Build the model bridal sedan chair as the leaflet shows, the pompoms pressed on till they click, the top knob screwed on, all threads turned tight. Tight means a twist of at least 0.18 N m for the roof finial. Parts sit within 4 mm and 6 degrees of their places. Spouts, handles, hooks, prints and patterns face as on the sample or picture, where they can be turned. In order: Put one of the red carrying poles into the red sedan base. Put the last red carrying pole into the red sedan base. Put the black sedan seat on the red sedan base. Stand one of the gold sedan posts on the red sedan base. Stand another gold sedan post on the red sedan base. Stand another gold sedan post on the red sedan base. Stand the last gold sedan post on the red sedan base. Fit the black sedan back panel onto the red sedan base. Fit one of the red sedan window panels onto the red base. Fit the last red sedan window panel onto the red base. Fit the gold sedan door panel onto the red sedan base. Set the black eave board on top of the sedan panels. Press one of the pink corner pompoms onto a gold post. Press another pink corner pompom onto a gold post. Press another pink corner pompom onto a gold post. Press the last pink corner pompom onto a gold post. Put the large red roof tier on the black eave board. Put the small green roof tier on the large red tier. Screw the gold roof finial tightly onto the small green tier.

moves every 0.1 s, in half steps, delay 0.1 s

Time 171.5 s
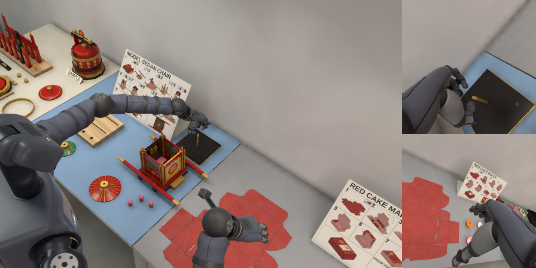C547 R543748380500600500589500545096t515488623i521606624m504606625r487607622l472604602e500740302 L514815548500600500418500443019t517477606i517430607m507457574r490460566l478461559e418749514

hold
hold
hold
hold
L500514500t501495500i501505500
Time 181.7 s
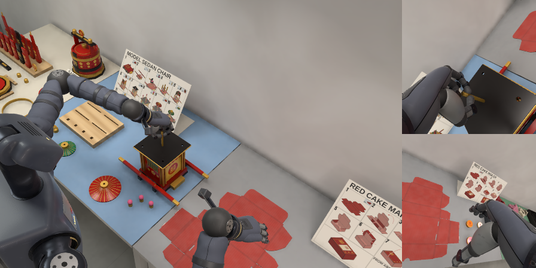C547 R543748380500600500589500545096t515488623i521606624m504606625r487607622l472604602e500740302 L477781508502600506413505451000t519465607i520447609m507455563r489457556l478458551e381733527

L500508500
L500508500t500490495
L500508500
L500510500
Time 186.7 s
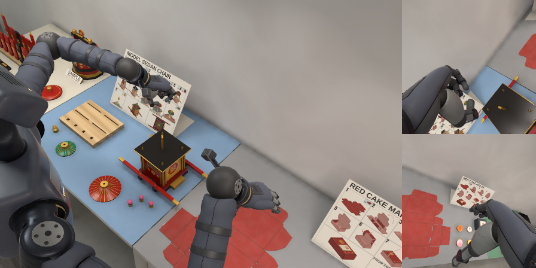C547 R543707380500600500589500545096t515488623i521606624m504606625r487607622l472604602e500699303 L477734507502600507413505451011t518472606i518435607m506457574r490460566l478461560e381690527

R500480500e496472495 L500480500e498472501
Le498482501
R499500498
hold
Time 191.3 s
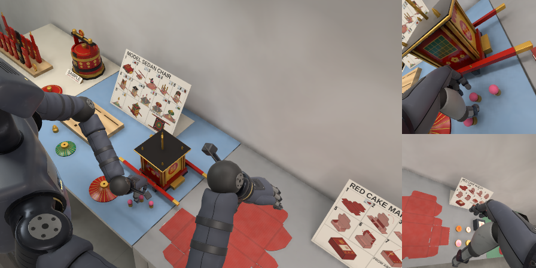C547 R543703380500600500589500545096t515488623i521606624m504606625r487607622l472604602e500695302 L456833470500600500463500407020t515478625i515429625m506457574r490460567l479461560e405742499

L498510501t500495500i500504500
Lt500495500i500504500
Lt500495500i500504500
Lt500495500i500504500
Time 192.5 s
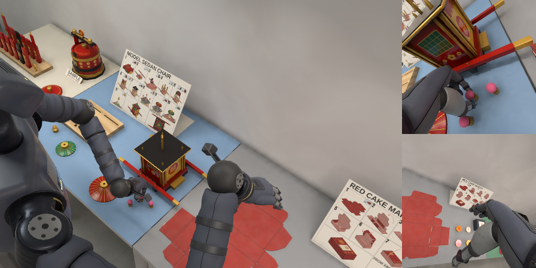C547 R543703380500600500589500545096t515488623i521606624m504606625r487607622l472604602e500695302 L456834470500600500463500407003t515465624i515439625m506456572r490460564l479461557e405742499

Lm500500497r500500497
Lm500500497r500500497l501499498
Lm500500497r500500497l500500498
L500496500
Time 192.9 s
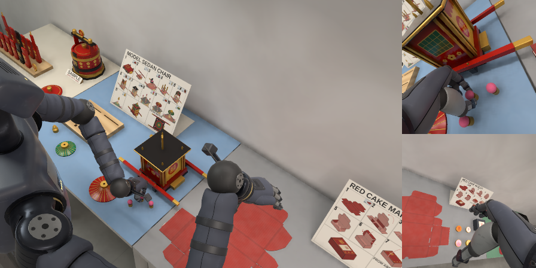C547 R543703380500600500589500545096t515488623i521606624m504606625r487607622l472604602e500695302 L456834470500600500463500407003t515465624i516439625m506456569r490460560l479460555e405742499

L500476500m500500497r500499497l500500498e505486511
L500450500e504476522
L500426500m500500497l500499498e498468530
L501408502e495464535
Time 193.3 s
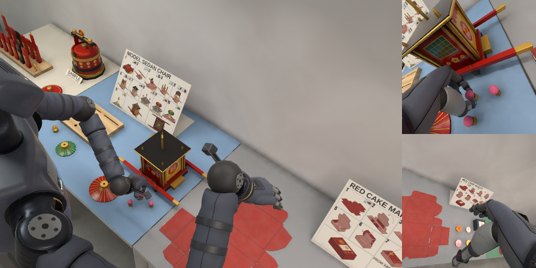C547 R543703380500600500589500545096t515488623i521606624m504606625r487607622l472604602e500695302 L456827470500600500463500407003t515465624i516439625m506456565r490459557l479460552e405738503

L502400506m500499498r499499499l500499499e495460535
L503402510e495456535
L507402517500502500500e495452535
L509404526r500498499l500499500e491450536
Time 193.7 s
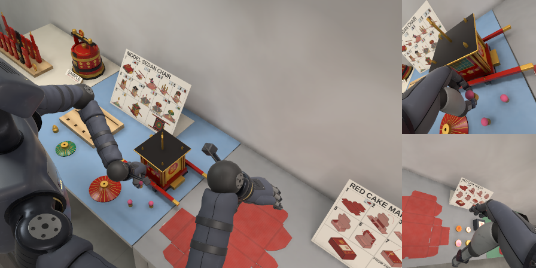C547 R543703380500600500589500545096t515488623i521606624m504606625r487607622l472604602e500695302 L457805471501600499463500407004t515465624i516439625m506455563r490458556l478459551e404728511

L512408536501502502500e487448535
L515412546e483446534
L518420557500502500500e476442534
L520428565
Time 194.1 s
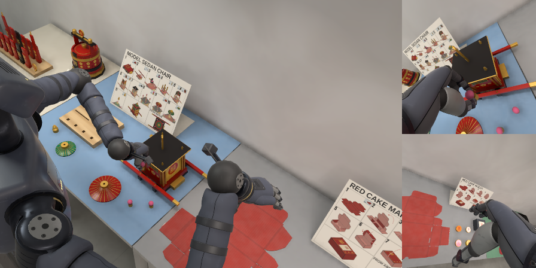C547 R543703380500600500589500545096t515488623i521606624m504606625r487607622l472604602e500695302 L460785480500600500461500408004t515465624i516439625m506455563r490457556l478458551e399716518

L525440574500502500500
L527452582500502500500
L529470589500502500500
L530490593500504500500
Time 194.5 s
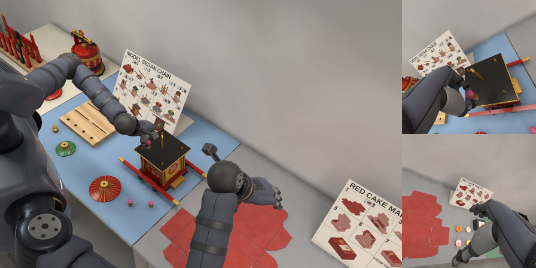C547 R543703380500600500589500545096t515488623i521606624m504606625r487607622l472604602e500695302 L465773497500600499460500408004t515465624i516439625m506455563r490457556l478458551e392706523

L530514593
L529534589502502499500e492496502
L527546582502502499500e502502499
L524552570e507512496
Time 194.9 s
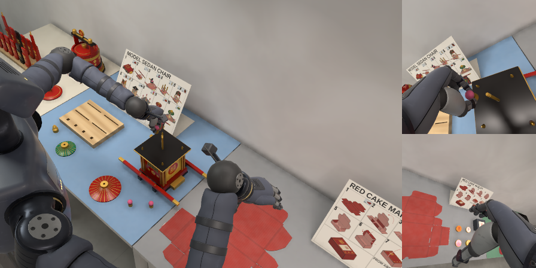C547 R543703380500600500589500545096t515488623i521606624m504606625r487607622l472604602e500695302 L472777517500600500458500409004t515465624i516439625m506455563r490457556l478458551e389705524

L516552550500502500500e509514495
L508544527
L503524510
L501508502
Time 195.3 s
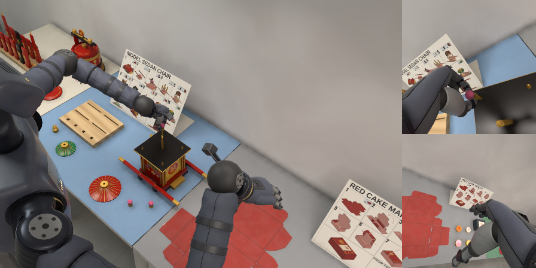C547 R543703380500600500589500545096t515488623i521606624m504606625r487607622l472604602e500695302 L475787527499600499457499410004t515465624i516439625m506455563r490457556l478458551e391708523

hold
hold
L499502498t502479492i504521492
L499506498t502473488i505527488
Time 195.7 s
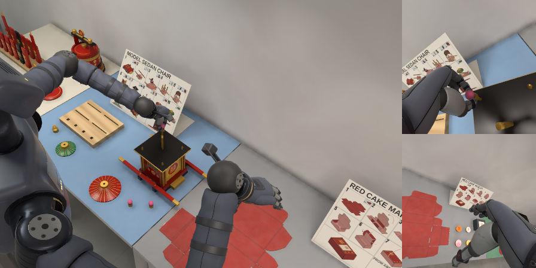C547 R543703380500600500589500545096t515488623i521606624m504606625r487607622l472604602e500695302 L475787527500600500457500410003t515465624i516439625m506455563r490457556l478458551e391708523

L501508496
L501510496t503472488i504527487
L501510498
L500510500
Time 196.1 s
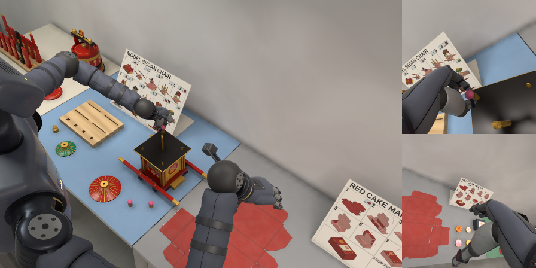C547 R543703380500600500589500545096t515488623i521606624m504606625r487607622l472604602e500695302 L475789526500600500457499410003t515465624i516439625m506455563r490457556l478458551e392709523

L500510500
L500512500
L500512500
L498512499
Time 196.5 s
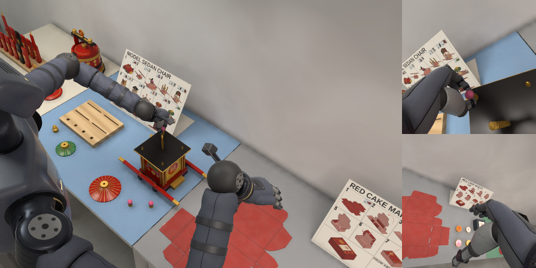C547 R543703380500600500589500545096t515488623i521606624m504606625r487607622l472604602e500695302 L475791526500600500457500410003t515465624i516439625m506455563r490457556l478458551e393710522

L499512498
L500510500
L498512501
L498514501500500500500
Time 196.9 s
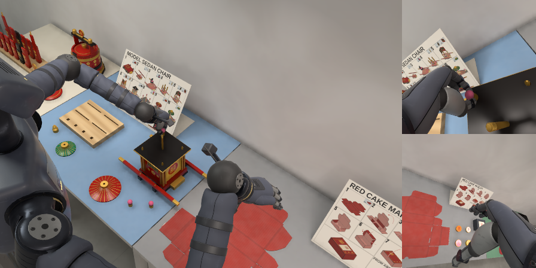C547 R542703380500600500589500545096t515488623i521606624m504606625r487607622l472604602e500695302 L475793526500600500457500410003t515465624i516439625m506455563r490457556l478458551e393711522

L501502502
hold
hold
hold
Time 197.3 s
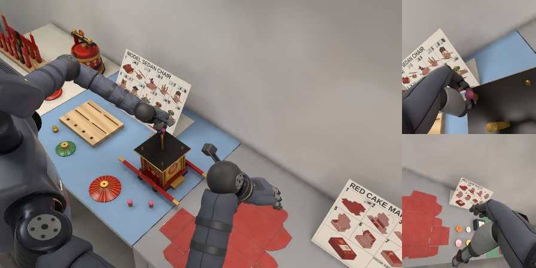C547 R543703380500600500589500545096t515488623i521606624m504606625r487607622l472604602e500695302 L475793527500600500457500410003t514465624i516440624m506455563r490457556l478458551e393711522

L498502499
hold
hold
Lt504475489i504525489
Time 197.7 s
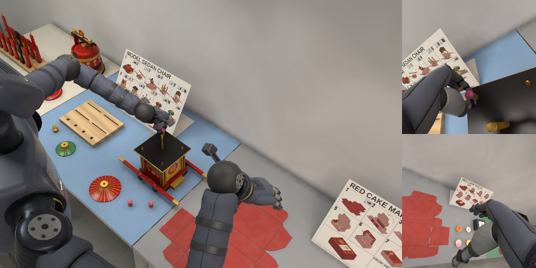C547 R543703380500600500589500545096t515488623i521606624m504606625r487607622l472604602e500695302 L475793526500600500457500410003t514465624i516440624m506455563r490457556l478458551e393711522

Lt502488496i502512496
L499502498t499500500i499500500
Lt499502500i499498500
Lt499503500i499498500
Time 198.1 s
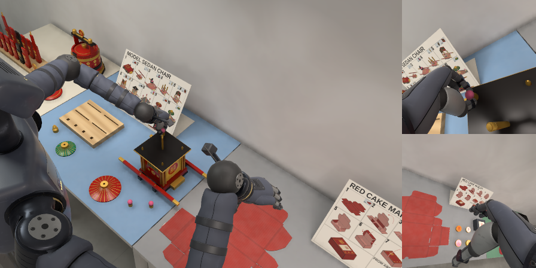C547 R543703380500600500589500545096t515488623i521606624m504606625r487607622l472604602e500695302 L475793526500600500457500410006t515467624i516437625m506455563r490457556l478458551e393711522

Lt500503500i499497500
Lt500511500i498491500m500501504r500501502l500501501
Li499491500m500500504r500502506l500500503
Li500496500m500500506r500501504l500501504
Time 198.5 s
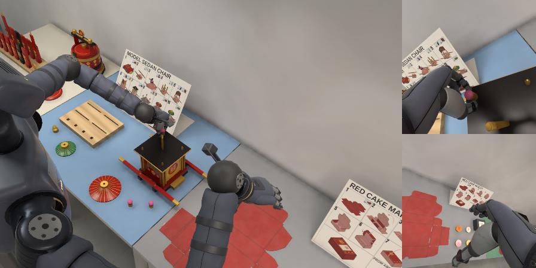C547 R543703380500600500589500545096t515488623i521606624m504606625r487607622l472604602e500695302 L475793526500600500457500410019t514476624i515429625m506456566r490458558l478459552e393711522

Lm500500506r500503504l501502506
Lm500500505r500502504
Lm500500502
Lm500500502r500500502l500500502
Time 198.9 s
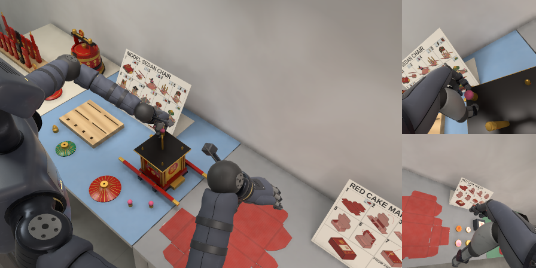C547 R543703380500600500589500545096t515488623i521606624m504606625r487607622l472604602e500695302 L475793526500600500457500410021t514478624i515429625m506456572r490461564l478461558e393711522

Lr500500502
Li500499500
Lm500500501r500499501
Ll501500500
L500498500t501503500i500498500
L500484500t501505500i500496500
L500466500
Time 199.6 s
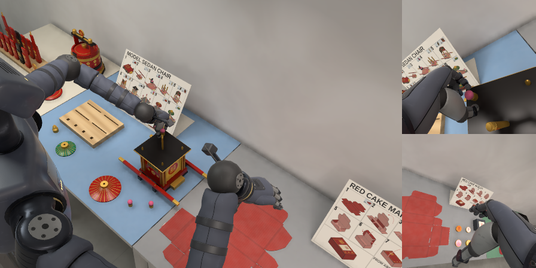C547 R543703380500600500589500545096t515488623i521606624m504606625r487607622l472604602e500695302 L475792526500600500457500410025t515481624i515426625m506456574r490460566l479461560e392711522

L492452494500498500500
L481448485500494500500
L461464465500490500500
L437490445500484500500e474494505
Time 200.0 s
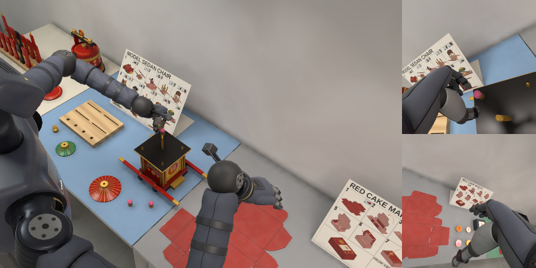C547 R543703380500600500589500545096t515488623i521606624m504606625r487607622l472604602e500695302 L471782522500600500461500408028t515483624i515424625m506456574r490460566l479461560e388707524

L425510434500480500500
L426518429500480500500
L433524423499480502500
L446526418499480502500
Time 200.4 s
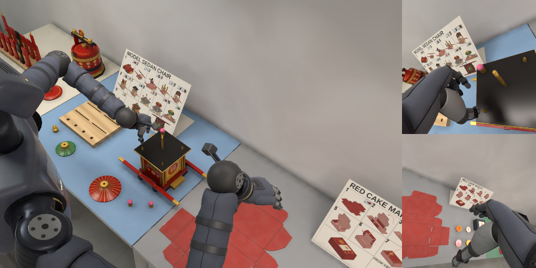C547 R542703380500600500589500545096t515488623i521606624m504606625r487607622l472604602e500695302 L455785507501600500475500403028t515483624i515424625m506456574r490460566l479461560e384710523

L468526409500480500500e540542480
L493526402500480500500
L519526403501480502500
L538526406501480502500
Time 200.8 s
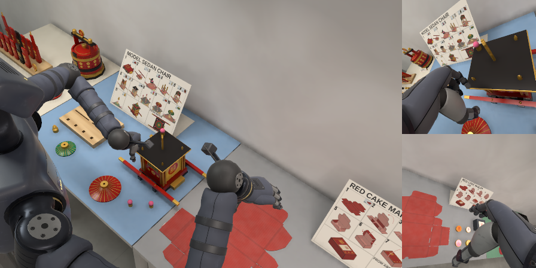C547 R542703380500600500589500545096t515488623i521606624m504606625r487607622l472604602e500695302 L453791486501600500490501400028t515483624i515424625m506456574r490460566l479461560e397722516

L547532414500480500500e586558436
L549544422498482501500e577552433
L544560434498484501500e559550429
L533578447500484500500e543548430
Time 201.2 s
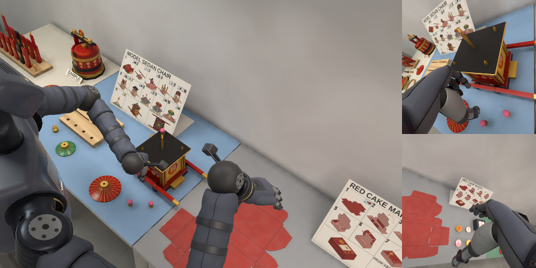C547 R543703380500600500589500545096t515488623i521606624m504606625r487607622l472604602e500695302 L463801469500600500505500400028t515483624i515424625m506456574r490460566l479461560e413734502

L523588462500486500500e526544439
L514592475499490498500e514540446
L507580488499494498500
L501562496500496500500
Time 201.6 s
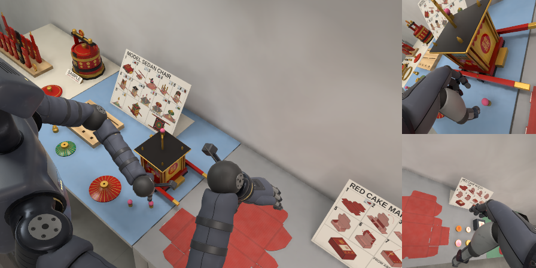C547 R543703380500600500589500545096t515488623i521606624m504606625r487607622l472604602e500695302 L467820463500600500513500401028t515483624i515424625m506456574r490460566l479461560e417743489

L500536500
L500514500
hold
hold
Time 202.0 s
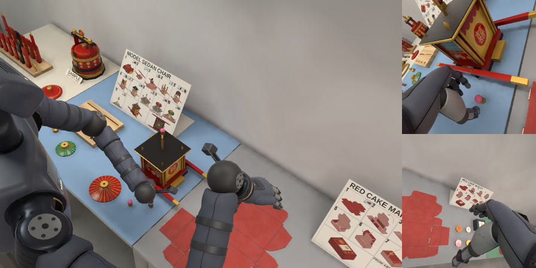C547 R543703380500600500589500545096t515488623i521606624m504606625r487607622l472604602e500695302 L467825463500600500514500401028t515483624i515424625m506456574r490460566l479461560e417745487

L501512502500498500500t500498500i500501500
L501526502t500495500i500504500
L500532500
L500534500t500496500i500504500
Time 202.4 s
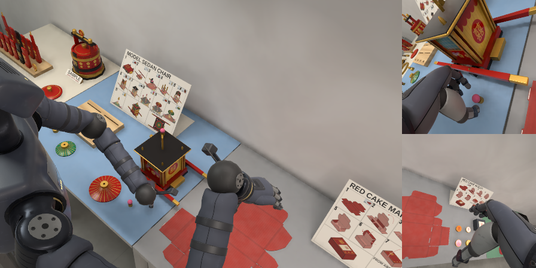C547 R543703380500600500589500545096t515488623i521606624m504606625r487607622l472604602e500695302 L467830463500600500515500401023t515479624i515427625m506456574r490460566l479461560e417747485

L500528500t500497500i500504500
L499518498498500499500i500504500
L498510501t500497500i500504500
Lt500497500i500504500
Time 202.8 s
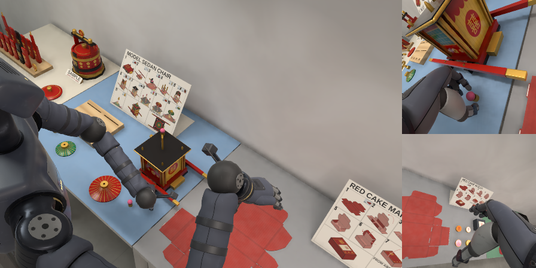C547 R543703380500600500589500545096t515488623i521606624m504606625r487607622l472604602e500695302 L467834463500600499515499401018t515476624i516431625m506456574r490460566l479461560e417748483

Lt500497500i500504500
Lt500497500i500504500
Lt500497500i500504500
Lt500497500i500504500
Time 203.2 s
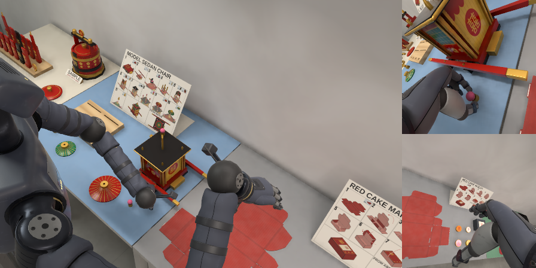C547 R543703380500600500589500545096t515488623i521606624m504606625r487607622l472604602e500695302 L467834463500600499515499401012t516472624i516436625m506456574r490460566l479461560e417748483

Lt499497500i500505500
Lt499497500i500505500
Lt499496500i500505500
Lt501496499i501504498
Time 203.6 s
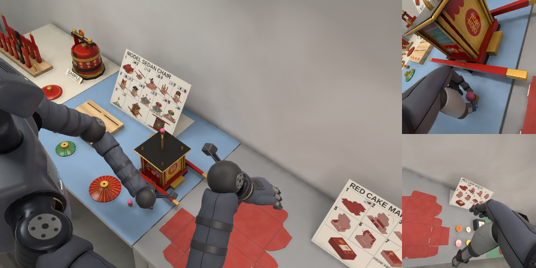C547 R543703380500600500589500545096t515488623i521606624m504606625r487607622l472604602e500695302 L467834463500600499515499401008t515470624i515440626m506456574r490460566l479461560e417748483

Lt502489497i502511496m500500498r500500498l500500498
Lt502482494i503517493m500500497r500500497
Lt502482494i503517493m500500497r500500497l501500497
Lt502481494i503517493m500500497r500500497
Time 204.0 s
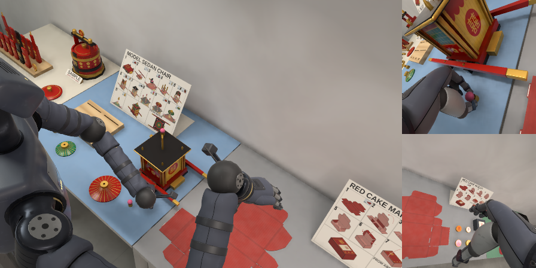C547 R543703380500600500589500545096t515488623i521606624m504606625r487607622l472604602e500695302 L467834463500600499515499401005t515468624i516442625m506456571r490460563l479461557e417748483

Lm500500497r500500497l501500498
L500496500m500500497r500500497l500500498
L500476500m500500497r500500497l500500498e506490513
L500450500e507482525
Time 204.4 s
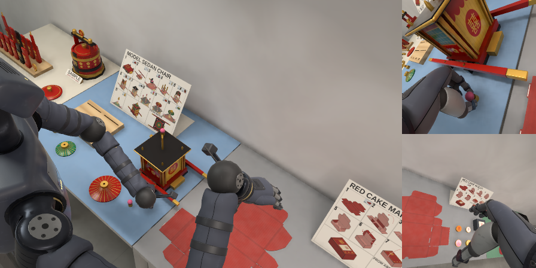C547 R543703380500600500589500545096t515488623i521606624m504606625r487607622l472604602e500695302 L467832463500600499515499401004t515468624i517442625m507456567r490460560l479460554e417747484

L500426500m500500497r500499498l500499498e503476532
L500410500e501472535
L500402500m500500497r500499498l500499498e503470534
L501400502500502500500e507470531
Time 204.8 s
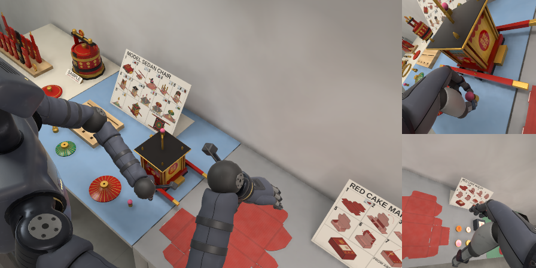C547 R543703380500600500589500545096t515488623i521606624m504606625r487607622l472604602e500695302 L467813463501600499515499401004t515468624i517442625m507456564r490459557l479459552e417741492

L506400507e509466531
L511402516501502502500m500499499r499499499l500499499e513458532
L521410531e518446534
L531422545500502500500e519436538
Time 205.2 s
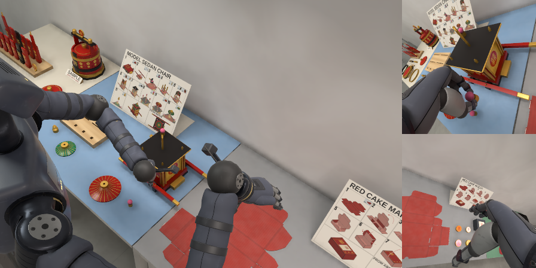C547 R543703380500600500589500545096t515488623i521606624m504606625r487607622l472604602e500695302 L469792467500600500513500401005t515468624i517442625m507455563r490458556l478458551e420732499

L540438561500502500500t503481493r500498500
L547456572500504500500
L553476579500504500500
L554490582
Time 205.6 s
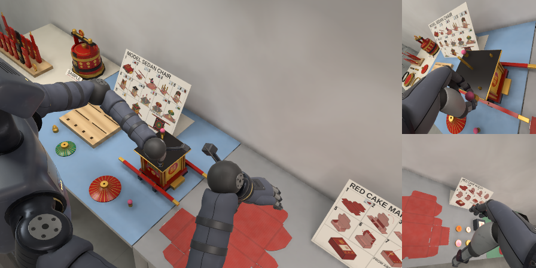C547 R543703380500600500589500545096t515488623i521606624m504606625r487607622l472604602e500695302 L479782482500600499511499401005t516468624i517442625m507455563r490457556l478458551e421721506

L557496584500504500500e504470513
L555500584e508474508
L554506580501504498500e511484501
L550514573e510490497
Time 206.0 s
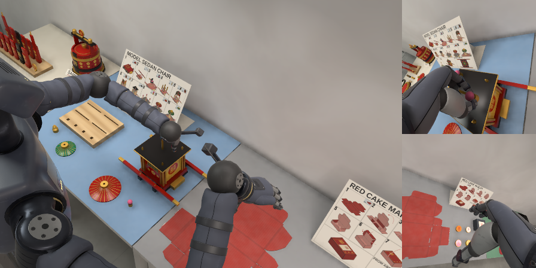C547 R543703380500600500589500545096t515488623i521606624m504606625r487607622l472604602e500695302 L492782500500600499508499400005t516468624i517442625m507455563r490457556l478458551e422716508

L536524554500502500500
L521530531500502500500
L510520512
L501506502
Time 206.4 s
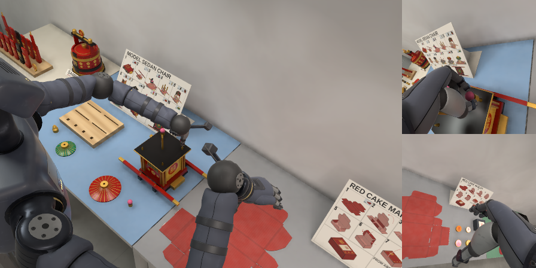C547 R543703380500600500589500545096t515488623i521606624m504606625r487607622l472604602e500695302 L497787509500600499507499400005t516468624i517442625m507455563r490457556l478458551e424717506

hold
hold
hold
hold
L500504500t504474490i504525489
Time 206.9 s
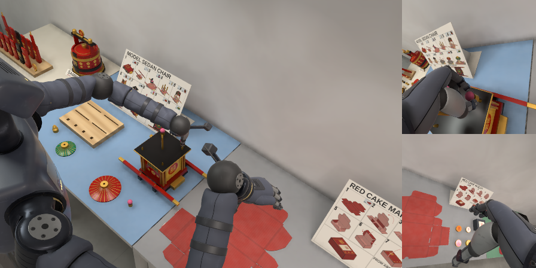C547 R543703380500600500589500545096t515488623i521606624m504606625r487607622l472604602e500695302 L497787509500600499507499400005t516468624i517442625m507455563r490457556l478458551e424717506

L499508498t504472488i504527487
L499510496t504471488i505528487
L499510496
L499510498
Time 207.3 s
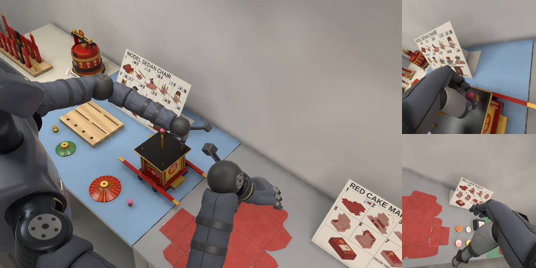C547 R543703380500600500589500545096t515488623i521606624m504606625r487607622l472604602e500695302 L497789508500600499507499400004t516467624i516443625m507455562r490457556l478458551e424718505

L500510500
L500510500
L500512500
L499512498
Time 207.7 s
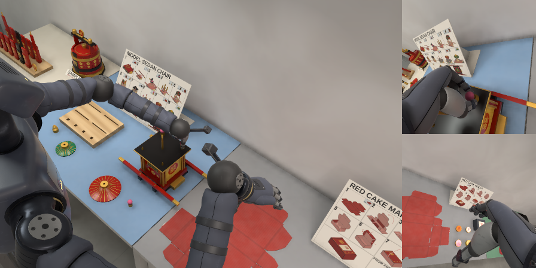C547 R543703380500600500589500545096t515488623i521606624m504606625r487607622l472604602e500695302 L497791508500600499507499400004t516467624i516443625m507455562r490457556l478458551e424719504

L499510498
L500510500
L500514500
L500514500
